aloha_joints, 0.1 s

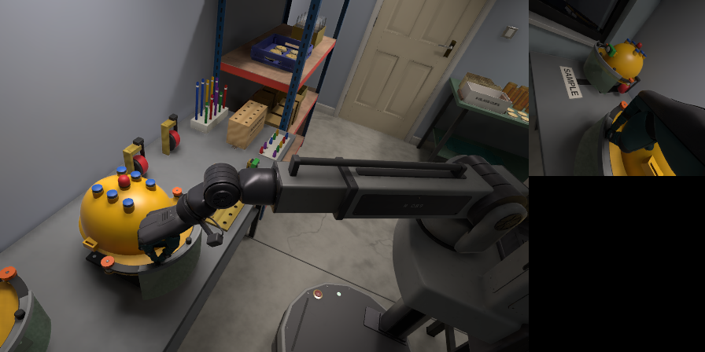R joints -30 89 112 5 -49 -7, 650 385 203, 5 3 -100, 81 59 6, 0, tips 16 41 123, 17 55 121, 6 36 84, -9 32 78, -19 33 71. Torso joints 689. Base. Camera 395 671 782, 18 -74 -65, -91 -38 18
[-0.532, 1.551, 0.112, 0.079, -0.853, -0.127, 0.00, 0.016, 0.041, 0.123, 0.017, 0.055, 0.121, 0.006, 0.036, 0.084, -0.009, 0.032, 0.078, -0.019, 0.033, 0.071, 0.689, 0.000, 0.000, 0.000]

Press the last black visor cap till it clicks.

[-0.532, 1.544, 0.112, 0.080, -0.846, -0.128, 0.00, 0.016, 0.048, 0.120, 0.018, 0.051, 0.120, 0.006, 0.035, 0.085, -0.009, 0.031, 0.076, -0.018, 0.033, 0.070, 0.689, 0.000, 0.000, 0.000]
